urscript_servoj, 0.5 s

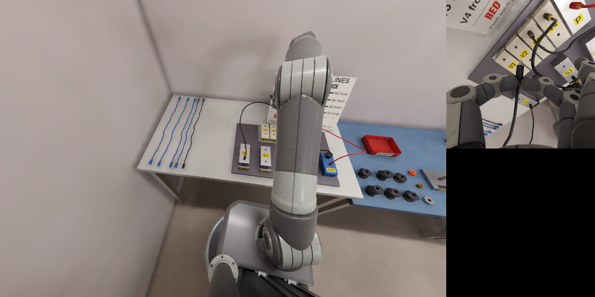R joints -18 41 -30 71 -14 104 90, 653 11 1001, -22 1 -98, -68 -72 14, 4, tips 0 -17 159, 30 94 177, 0 11 161, -30 94 177. Torso joints 691. Base. Head 13 57. Camera 8 172 1547, 53 12 -84, 22 -98 0
servoj([-0.3180, 0.7133, -0.5199, 1.2317, -0.2527, 1.8152, 1.5792])
rq_move(248)
set_thumb([0.000, -0.017, 0.159])
set_index([0.030, 0.094, 0.177])
set_middle([0.000, 0.011, 0.161])
set_ring([-0.030, 0.094, 0.177])
set_torso([0.691])
set_base([0.000, 0.000, 0.0000])
set_head([0.2196, 0.9967])

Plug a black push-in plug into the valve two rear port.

servoj([-0.1375, 0.9251, -0.4052, 1.0506, -0.2701, 2.1067, 1.3424])
rq_move(255)
set_thumb([0.000, 0.003, 0.146])
set_middle([0.000, -0.018, 0.140])
set_base([0.000, 0.000, -0.0005])
